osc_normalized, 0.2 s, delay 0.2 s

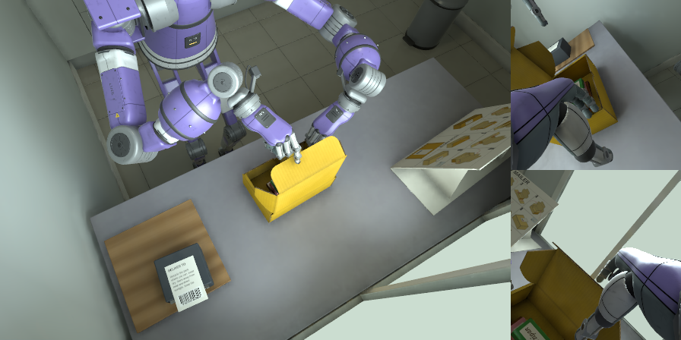R 526 31 242, 32 12 -94, 88 34 35, 56, tips 15 -4 125, 15 90 126, 6 43 73, -10 41 65. L 467 218 87, 0 4 -100, -15 99 4, 62, tips 15 -8 124, 21 -87 125, 4 -83 125, -13 -86 122. Base. Camera 806 -220 935, -35 22 -91, 48 88 3

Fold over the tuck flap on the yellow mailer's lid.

[0.000, 0.000, 0.000, 0.000, 0.000, 0.000, -0.19, -0.005, -0.038, -0.016, -0.005, 0.062, -0.007, 0.000, 0.001, 0.028, 0.000, 0.000, 0.027, 0.000, 0.000, 0.000, 0.000, 0.000, 0.000, -0.37, 0.000, 0.000, 0.000, -0.006, 0.007, 0.000, -0.003, -0.007, -0.002, 0.000, 0.000, 0.000, 0.000, 0.000, 0.000]
